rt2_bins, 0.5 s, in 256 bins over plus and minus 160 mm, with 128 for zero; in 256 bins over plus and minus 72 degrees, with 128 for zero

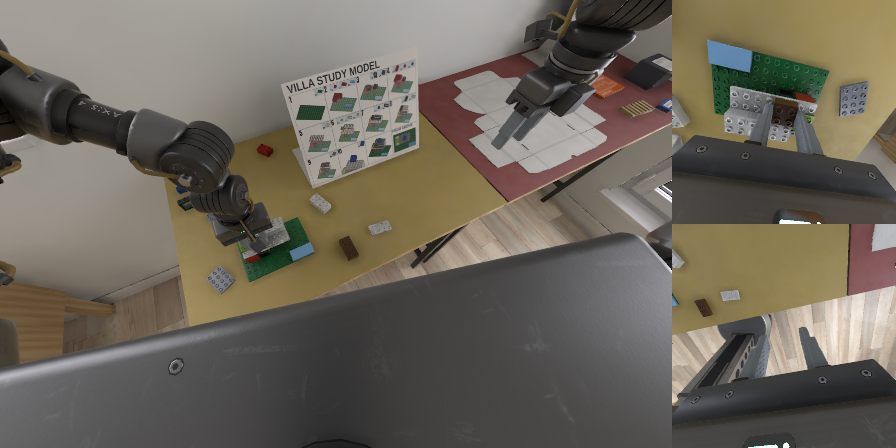R 383 -407 314, 0 1 -100, 24 -97 -1, 42. L 382 135 82, -1 0 -100, -24 97 0, 31. Camera 113 -14 626, 45 -10 -89, -21 -98 0

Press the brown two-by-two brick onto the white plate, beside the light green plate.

0 128 128 128 128 128 128 158 129 129 126 128 128 128 219
